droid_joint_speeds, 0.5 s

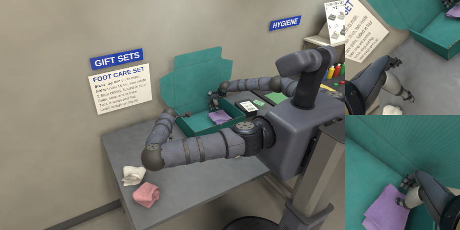R joints 80 11 -104 46 -107 50 -135, 716 -99 856, -15 0 -99, 99 1 -15, 34, tips 15 22 125, 21 71 125, 4 72 125, -13 72 122, -28 74 110. L joints 75 78 -86 115 61 -51 37, 512 342 964, 0 1 -100, -99 16 0, 96, tips 15 13 123, 21 -106 124, 4 -106 125, -13 -107 121, -27 -101 104. Torso joints 722. Base. Camera -423 731 1809, 74 -33 -58, -43 -90 -3

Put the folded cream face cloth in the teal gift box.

[0.14, 0.11, -0.08, 0.28, 0.01, 0.07, 0.17, 0.61, 0.000, -0.006, 0.000, 0.000, 0.002, 0.000, 0.000, 0.002, 0.000, 0.000, 0.003, 0.000, 0.000, 0.006, 0.000, 0.00, 0.00, 0.00, 0.00, 0.00, 0.00, 0.00, 0.00, 0.000, 0.000, 0.000, 0.000, 0.000, 0.000, 0.000, 0.000, 0.000, 0.000, 0.000, 0.000, 0.000, 0.000, 0.000, -0.001, 0.000, 0.000, 0.000]
